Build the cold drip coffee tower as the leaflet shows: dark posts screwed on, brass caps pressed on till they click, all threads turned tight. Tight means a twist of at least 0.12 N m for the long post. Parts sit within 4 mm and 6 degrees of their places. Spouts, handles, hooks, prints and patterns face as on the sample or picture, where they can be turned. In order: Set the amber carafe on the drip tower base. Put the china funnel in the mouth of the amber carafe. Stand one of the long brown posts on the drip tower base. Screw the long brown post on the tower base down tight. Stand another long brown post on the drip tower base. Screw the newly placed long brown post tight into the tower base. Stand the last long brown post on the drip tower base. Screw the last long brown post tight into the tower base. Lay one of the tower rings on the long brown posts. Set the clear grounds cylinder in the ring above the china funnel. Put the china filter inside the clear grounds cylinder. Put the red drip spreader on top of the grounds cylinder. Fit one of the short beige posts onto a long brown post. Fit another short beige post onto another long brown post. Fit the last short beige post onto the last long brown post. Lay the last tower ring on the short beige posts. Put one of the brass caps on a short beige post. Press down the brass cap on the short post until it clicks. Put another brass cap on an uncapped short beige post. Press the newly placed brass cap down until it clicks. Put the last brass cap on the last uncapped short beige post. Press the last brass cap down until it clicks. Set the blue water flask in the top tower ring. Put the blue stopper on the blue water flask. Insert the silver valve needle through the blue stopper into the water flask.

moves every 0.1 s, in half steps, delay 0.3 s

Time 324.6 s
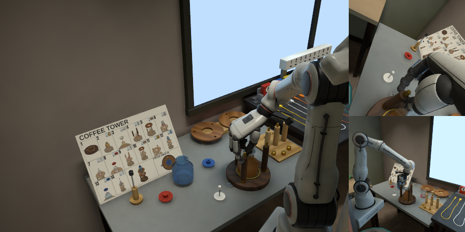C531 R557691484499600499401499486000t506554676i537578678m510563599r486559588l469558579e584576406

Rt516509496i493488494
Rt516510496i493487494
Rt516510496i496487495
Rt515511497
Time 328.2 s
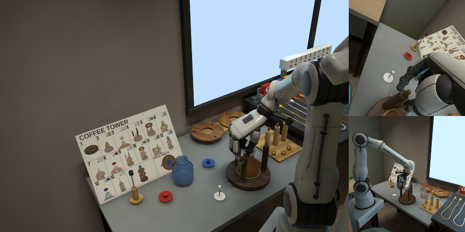C531 R557691484499600499401499486000t504552676i540579677m510563599r486559588l469558579e584576406

Rt514507498i493489495
Rt515508498i493489495
Rt516509497i493489494
Rt516510497i494488495
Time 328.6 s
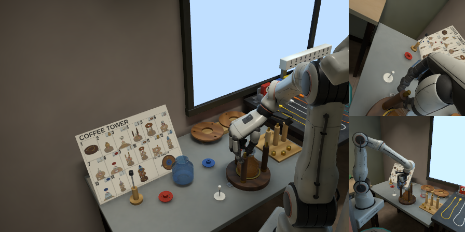C531 R557691484499600499401499486000t507553676i536579678m510563599r486559588l469558579e584576406

Rt517510497i494487495
hold
Rt515510497
Rt510491502i498505501
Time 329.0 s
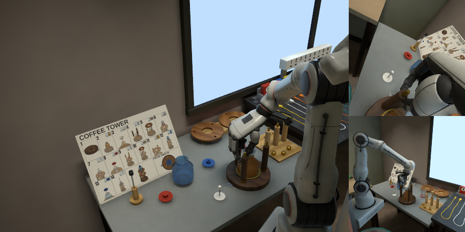C531 R556692485499600499401499485000t511552675i527581678m510563599r486559588l469558579e584576406

Rt510488502i498508501
Rt508490501i499508500
Rt497498500i506504500
Rt487503500i513498500
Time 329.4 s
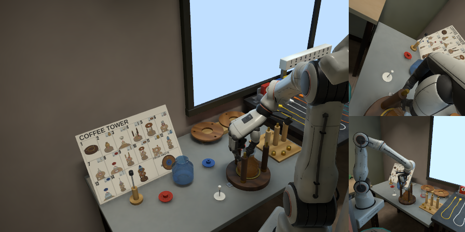C531 R557692485499600499401499485006t516546676i522583678m510563599r486559588l469558579e584576407

Rt483508500i516493500
Rt487510500i511491500
Rt497510500i503491499
Rt507512499i496488497
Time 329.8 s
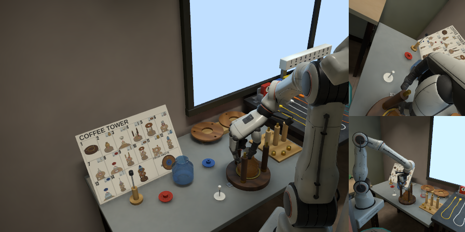C531 R557691484499600499401499486012t512542677i532587678m510563599r486559588l469558579e584576406

Rt512514498i493485495
Rt513508499i494488496
Ri494489496
Rt513507498i493489495
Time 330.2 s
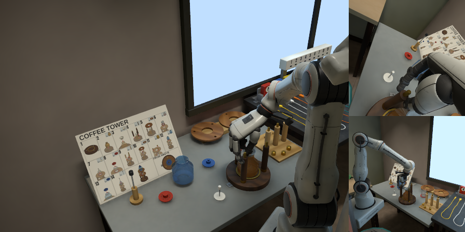C531 R557692484499600499401499486000t506553677i538578678m510563599r486559588l469558579e584576406

Rt514508498i493489495
Rt515509497i492489495
Rt516510496i493488494
Rt516510496i494487494
Rt516511496i496487495
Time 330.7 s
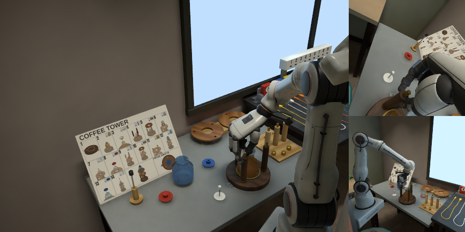C531 R556692484499600499401499486000t508552676i534580678m510563599r486559588l469558579e584576406

Rt516511497
Rt510493502i498504501
Rt510490502i499507501
Rt509490501i499508500
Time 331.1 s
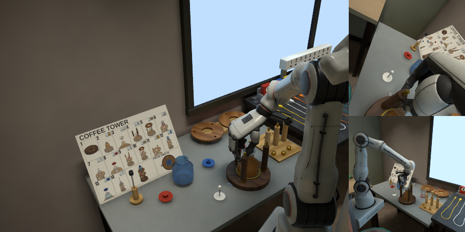C531 R556692485499600499401499485000t512551675i524581677m510563599r486559588l469558579e584576407

Rt500496500i503505500
Rt490501500i510500500
Rt483506500i515495500
Rt484510500i514491500
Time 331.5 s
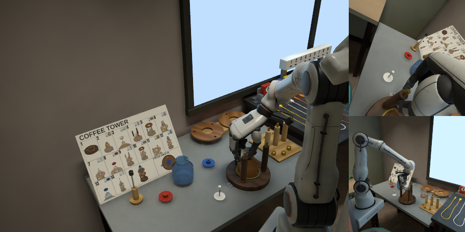C531 R557692484499600499401499486013t522541677i522587678m510563599r486559588l469558579e585576406

Rt493510500i507491500
Rt503511499i498489498
Rt511514498i493486496
Rt511513498i492485495
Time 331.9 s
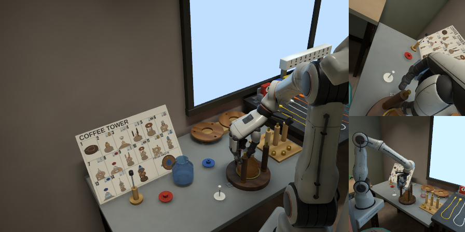C531 R557691484499600499401499486007t505546677i538584678m510563599r486559588l469558579e584576406

Rt513507499i494489496
Ri494489495
Rt515507498i494489495
Rt515508497i493489494
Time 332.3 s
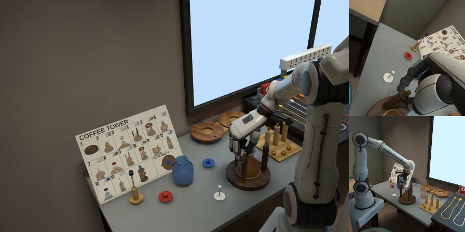C531 R557691484499600499401499486000t506554676i537578678m510563599r486559588l469558579e584576406

Rt516509497i494488494
Rt516509497i494488495
Rt516510497i495487495
Rt516510497
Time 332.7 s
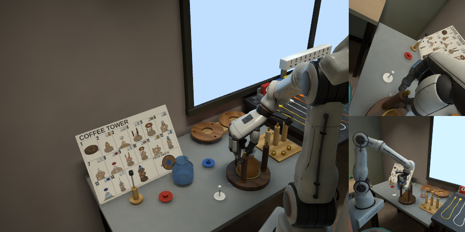C531 R556692485499600499401499486000t508552675i532580678m510563599r486559588l469558579e584576406

Ri500488496
Rt510490502i499506501
Rt510488502i499509501
Rt507490501i500508500
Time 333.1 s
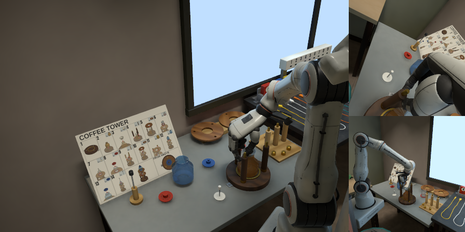C531 R556692485499600499401499485000t512552675i523581677m510563599r486559588l469558579e584576407

Rt495498500i507503500
Rt485504500i513497500
R500500500t483508500i515492500
Rt489510500i510491500
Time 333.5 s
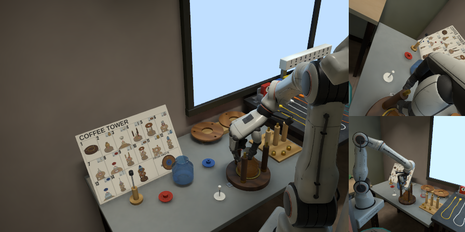C531 R557691484499600499401499486014t521541676i522588678m510563599r486559588l469558579e585576406

Rt499511500i502490499
Rt509513499i495487497
Rt512514498i492485495
Rt513507499i494489496
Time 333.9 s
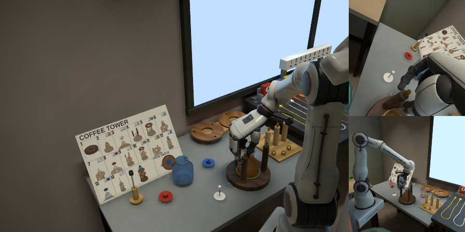C531 R557692484499600499401499486004t503548676i539582678m510563599r486559588l469558579e584576406

Ri494489496
Rt514507498i494489495
Rt515507498i493489495
Rt516508497i493488494
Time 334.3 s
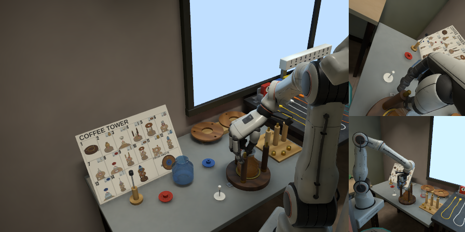C531 R557692484499600499401499486000t506554676i537578678m510563599r486559588l469558579e584576406

Rt516509497i494488495
Rt517509497i495487495
Rt516510497i496487495
Rt516510497
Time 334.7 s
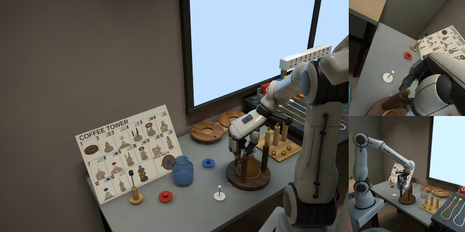C531 R556692485499600499401498485000t509553675i531581678m510563599r486559588l469558579e584576406

Rt510491502i498505501
Rt510488502i499508501
Rt509489501i499508500
Rt498497500i504504500
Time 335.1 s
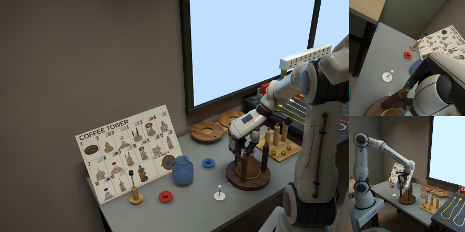C531 R556692486499600500401499485000t512553674i523581677m510563599r486559588l469558579e584576407

Rt488502500i511499500
Rt483507500i516494500
Rt486509500i514491500
Rt495510500i505491499
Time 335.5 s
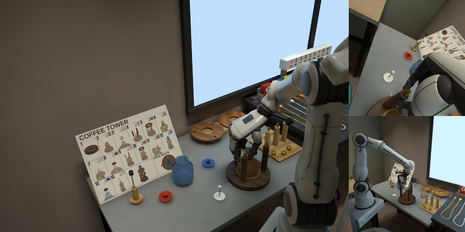C531 R557692484499600499401499486014t521540676i523589678m510563599r486559588l469558579e585576406

Rt505512499i496488497
Rt511514498i492486495
Rt513508499i493488496
Ri494489496
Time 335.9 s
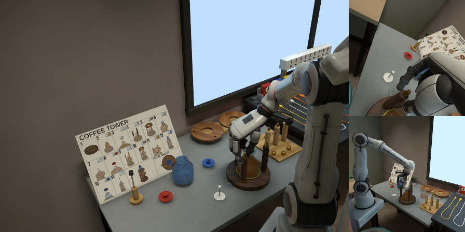C531 R557692484499600499401499486001t503549677i540580678m510563599r486559588l469558579e584576406

Rt514507499
Rt514507498i494489495
Rt515508497i493489494
Rt516509496i493488494
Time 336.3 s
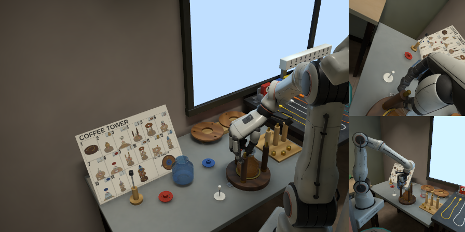C531 R557692484499600499401499486000t507553676i536579678m510563599r486559588l469558579e584576406

Rt516509497i494488495
Rt516510497i496487496
Rt516510497
Rt511492502i498504501
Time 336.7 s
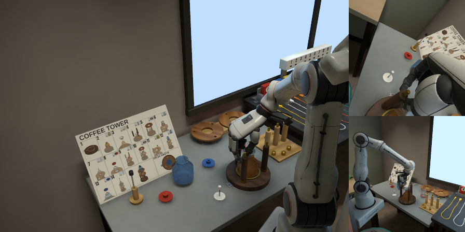C531 R556692485499600499401498485000t510552675i529581677m510563599r486559588l469558579e584576406

Rt510490502i498507501
Rt509490501i498508500
Rt501496500i501504500
Rt491500500i508501500
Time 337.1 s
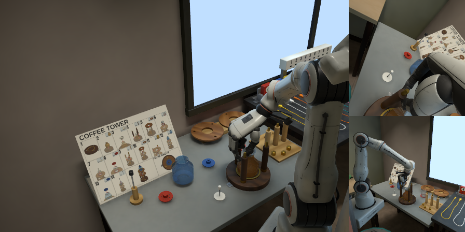C531 R556692485499600499401499485001t514550675i523582678m510563599r486559588l469558579e584576407

Rt484505500i514496500
Rt483509500i515492500
Rt491510500i509491499
Rt501511499i500489498
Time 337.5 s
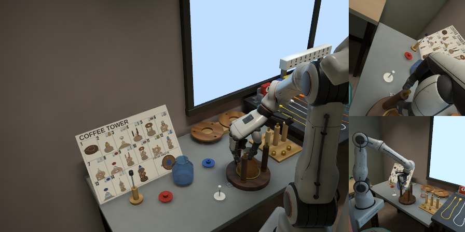C531 R557692484499600499401499486014t518540676i525589678m510563599r486559588l469558579e585576406

Rt510513498i494487496
Rt512513498i492485495
Rt513507500i494489496
Rt513507499
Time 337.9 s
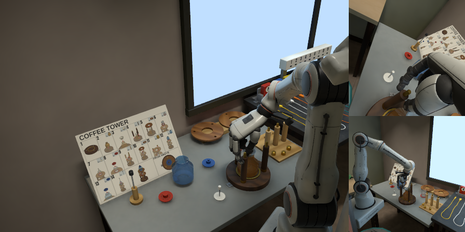C531 R557692484499600499401499486000t504552676i539579678m510563599r486559588l469558579e584576406

Rt514507498i494489495
Rt515508498i493489495
Rt516508497i493488494
Rt516509497i494488495
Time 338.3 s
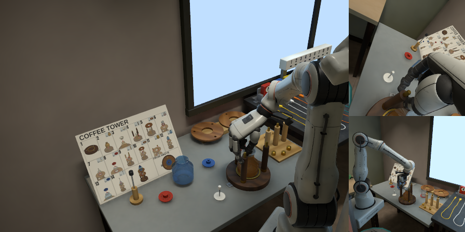C531 R557692484499600499401499486000t507553676i536579678m510563599r486559588l469558579e584576406

Rt517509497i495487495
Rt516510497i496487495
Rt516510497
Rt510491502i498505501
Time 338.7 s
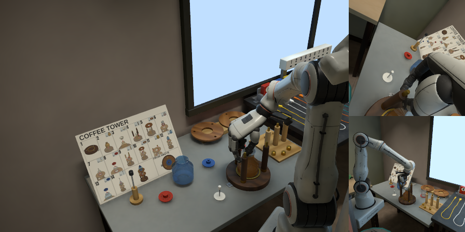C531 R556692485499600499401498485000t510553675i527581678m510563599r486559588l469558579e584576406

Rt510488502i499508501
Rt508489501i500508500
Rt497497500i506504500
Rt487503500i512498500
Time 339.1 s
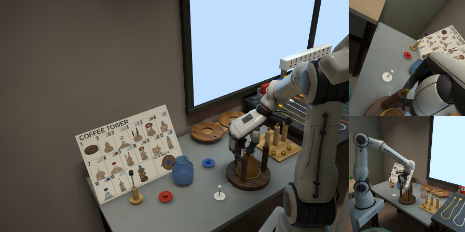C531 R557692485499600499401499485005t516547676i522583678m510563599r486559588l469558579e584576407

Rt482508500i515493500
Rt487510500i511491500
Rt497510500i504491499
Rt507512499i496488497
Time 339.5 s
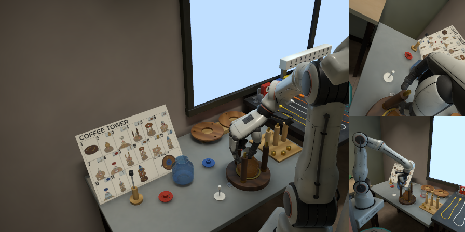C531 R557692484499600499401499486012t512542676i532587678m510563599r486559588l469558579e585576406

Rt512514498i492485495
Rt513508499i493488496
Ri495489496
Rt513507499i495489496
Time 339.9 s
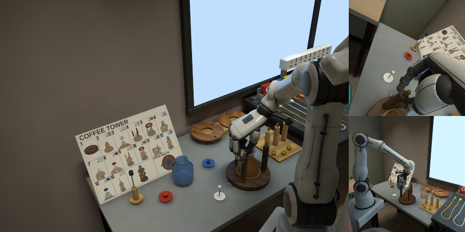C531 R557692484499600499401499486000t506554676i538578678m510563599r486559588l469558579e584576406

Rt513507499
Rt513508498i494489495
Rt514508498
Ri495488495
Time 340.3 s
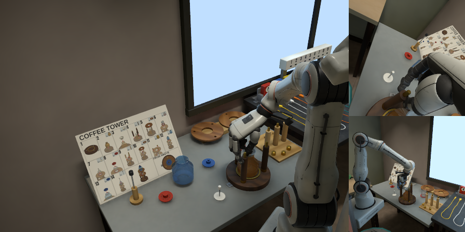C531 R557692484499600499401499486000t507553676i536579678m510563599r486559588l469558579e584576406

Rt514508498i496488495
Ri496488495
Rt504494501i499502500
Rt502491501i502505500
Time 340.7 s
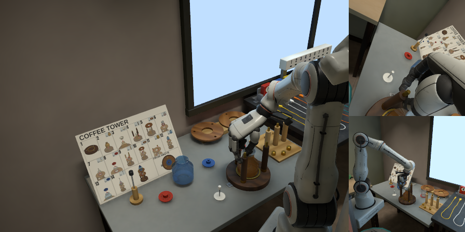C531 R556692485499600499401498485000t509552675i532581678m510563599r486559588l469558579e584576406

Rt501491501i503505500
Rt498496500i504502499
Rt494501500i505498500
Rt493505500i507495500
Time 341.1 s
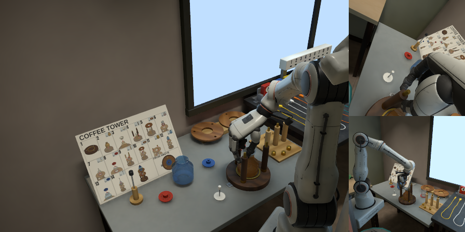C531 R557692484499600499401499486008t511545676i531585678m510563599r486559588l469558579e584576406

Rt493506500i506494500
Rt498507500i502494499
Rt505510500i497491498
Rt511513498i493487496
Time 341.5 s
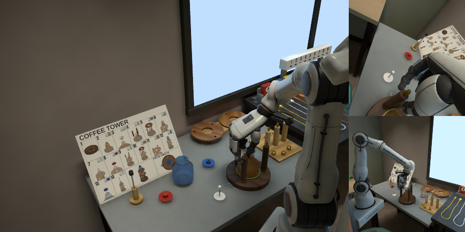C531 R557692484499600499401499486005t504546676i538583678m510563599r486559588l469558579e585576406

Rt512513498i492485495
Rt513507499i494489496
hold
Ri496489496
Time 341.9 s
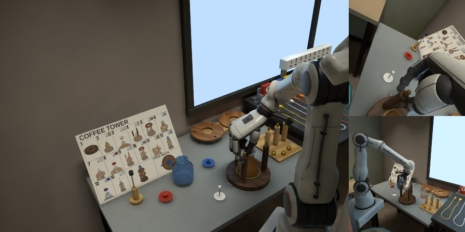C531 R557692484499600499401499486000t506554676i538578678m510563599r486559588l469558579e584576406

Ri495489496
Rt513507499
hold
Ri496489495
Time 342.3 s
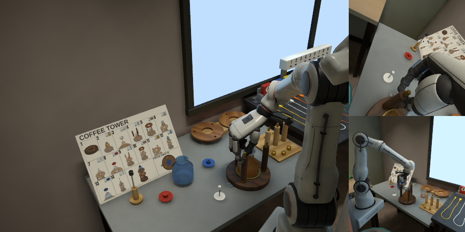C531 R556692484499600499401499486000t507554676i536579678m510563599r486559588l469558579e584576406

hold
hold
Rt500495501i502501500
Rt498492501i504503500
Rt497493501
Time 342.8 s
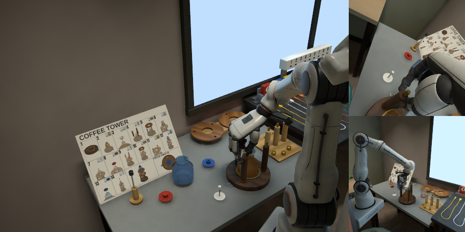C531 R556692485499600499401499485000t508553676i533581678m510563599r486559588l469558579e584576406

Rt497498500i503500500
Rt496502500i503498500
Rt497503500i503497500
Rt498504499i501496499
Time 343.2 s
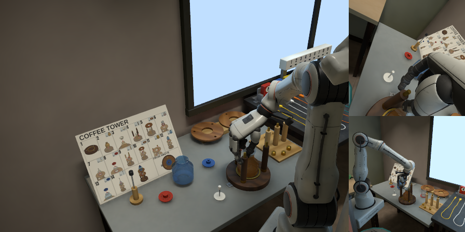C531 R557692484499600499401499486006t506546677i537583678m510563599r486559588l469558579e584576406

Rt504507499i498493498
Rt510511499i494488497
Rt513513498i492485495
Rt513507500i493489497
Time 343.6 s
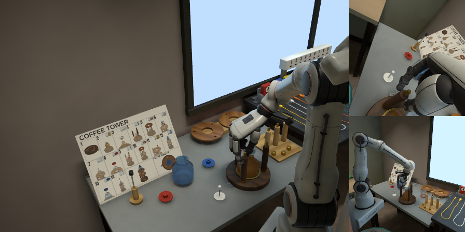C531 R557692484499600499401499486000t502550676i540580678m510563599r486559588l469558579e584576406

Ri494489496
Ri495489496
hold
hold
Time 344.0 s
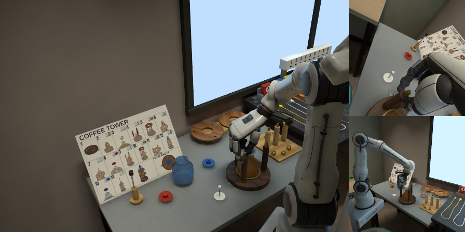C531 R557691484499600499401499486000t507554676i537579679m510563599r486559588l469558579e584576406

Rt512507499
Ri496489495
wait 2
R501500499t508510498i496487495
Rt502503500i500494498
Rt496496500i503501499
Rt497494500i503503499
Rt502492500i498505500
Rt508491500i491507500
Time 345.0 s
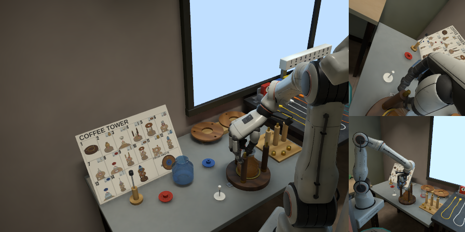C531 R557692484499600499401499486000t507553676i536580678m510563599r486559588l469558579e584576406

Rt514492500i487507500
Rt501500500i499500500
Rt500501501i500501501m500500502r500500501
Rt506500501i494503501m499499506r500498505l500498504
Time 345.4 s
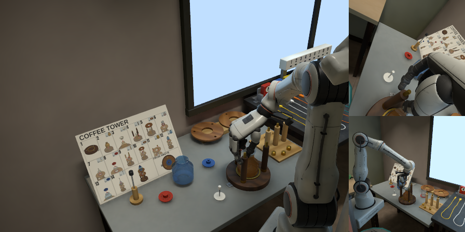C531 R557692484499600499401499486008t508545676i535585678m510563599r486559588l469558579e584576406

Rm499499506l501498504
Rt507499500r500499504l501498504
Rt503504499i498496499
Rt501503499i499494499m500500501
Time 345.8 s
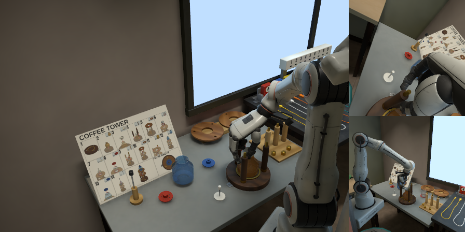C531 R557692484499600499401499486012t514543677i528589678m509562601r486558590l469558580e584576406

hold
Ri500496500
Rt501501500i500496501
Rt501502500i499500500
